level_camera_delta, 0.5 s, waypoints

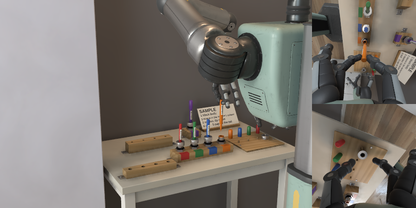R 460 576 1716, 2 100 -2, 76 -3 -65, 42, tips 0 -31 145, 23 102 129, 0 29 146, -23 103 129. L 250 438 1615, 1 100 -5, -41 5 91, 8, tips 0 14 144, 23 -80 144, 0 -12 146, -23 -78 145. Base. Camera 647, 0 27 96, 100 2 0

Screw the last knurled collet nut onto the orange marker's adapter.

R499499500500500500501t500500500i500500500m500500500r500499501 L503501499500500500492t500491496i500500500m500514494r500501500 B500500500
